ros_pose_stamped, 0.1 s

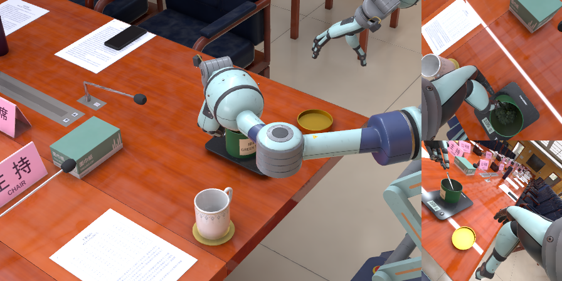R 465 -73 966, -1 0 -100, 97 26 -1, 96, tips 15 -21 117, 21 115 119, 4 116 120, -13 115 117. L 604 287 906, 6 -66 -75, -10 -75 65, 6, tips 15 -32 124, 16 -62 125, 6 -43 75, -10 -40 66. Camera -331 1417 2041, 51 -59 -63, -78 -62 -5
right_pose: {position: {x: 0.4647, y: -0.0727, z: 0.9656}, orientation: {x: -0.610, y: -0.793, z: 0.005, w: 0.002}}
right_gripper: {position: 0.0960}
right_thumb: {thumb_x: 0.0153, thumb_y: -0.0214, thumb_z: 0.1174}
right_index: {index_x: 0.0212, index_y: 0.1151, index_z: 0.1186}
right_middle: {middle_x: 0.0036, middle_y: 0.1156, middle_z: 0.1197}
right_ring: {ring_x: -0.0130, ring_y: 0.1154, ring_z: 0.1166}
left_pose: {position: {x: 0.6041, y: 0.2872, z: 0.9063}, orientation: {x: 0.934, y: -0.038, z: 0.047, w: 0.351}}
left_gripper: {position: 0.0057}
left_thumb: {thumb_x: 0.0151, thumb_y: -0.0319, thumb_z: 0.1240}
left_index: {index_x: 0.0158, index_y: -0.0619, index_z: 0.1251}
left_middle: {middle_x: 0.0065, middle_y: -0.0433, middle_z: 0.0745}
left_ring: {ring_x: -0.0102, ring_y: -0.0404, ring_z: 0.0663}

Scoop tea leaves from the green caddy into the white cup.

right_pose: {position: {x: 0.4647, y: -0.0728, z: 0.9656}, orientation: {x: -0.610, y: -0.793, z: 0.005, w: 0.002}}
right_thumb: {thumb_x: 0.0150, thumb_y: -0.0222, thumb_z: 0.1175}
right_index: {index_x: 0.0211, index_y: 0.1155, index_z: 0.1188}
right_ring: {ring_x: -0.0129, ring_y: 0.1146, ring_z: 0.1172}
left_pose: {position: {x: 0.6039, y: 0.2807, z: 0.8982}, orientation: {x: 0.937, y: -0.028, z: 0.041, w: 0.346}}
left_gripper: {position: 0.0058}
left_thumb: {thumb_x: 0.0152, thumb_y: -0.0317, thumb_z: 0.1240}
left_index: {index_x: 0.0157, index_y: -0.0622, index_z: 0.1251}
left_middle: {middle_x: 0.0066, middle_y: -0.0432, middle_z: 0.0748}
left_ring: {ring_x: -0.0102, ring_y: -0.0396, ring_z: 0.0658}
